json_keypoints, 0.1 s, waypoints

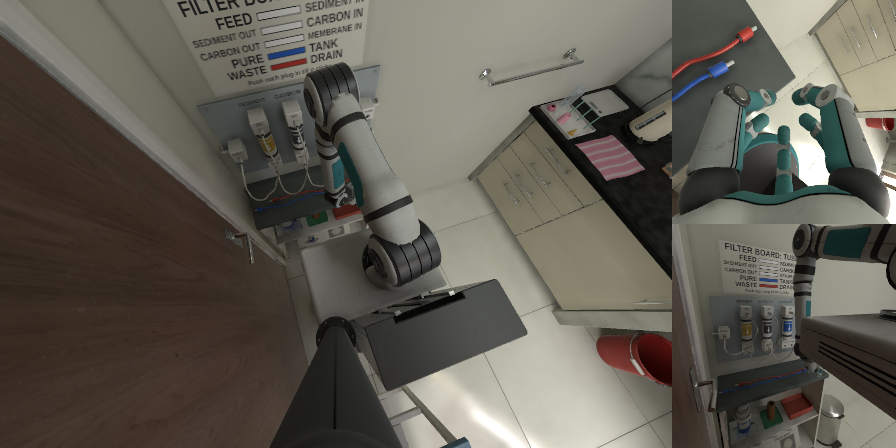R 441 -127 95, 26 -68 -69, -97 -17 -20, 41, tips 0 -28 147, 27 -8 147, 17 23 147, -17 23 146, -27 -9 146. Base. Camera -4 169 1013, 34 -11 -93, -31 -95 0
{"arm": {"points": [409.9, -45.6, 177.7, 470.7, -121.7, 101.3, 411.9, -132.0, 89.1], "thumb": [0.0, -28.5, 146.8], "index": [27.3, -8.5, 147.1], "middle": [16.8, 22.7, 146.6], "ring": [-17.0, 23.1, 146.3], "little": [-26.7, -8.8, 146.4]}, "base": [0.0, 0.0, 0.000]}

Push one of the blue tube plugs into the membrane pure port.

{"arm": {"points": [436.2, -22.3, 143.6, 488.8, -103.5, 66.5, 430.4, -107.2, 53.8], "thumb": [0.0, -28.1, 147.1], "index": [27.4, -8.4, 147.0], "middle": [16.3, 22.6, 147.1], "ring": [-17.1, 23.4, 146.6], "little": [-27.3, -8.8, 146.6]}}
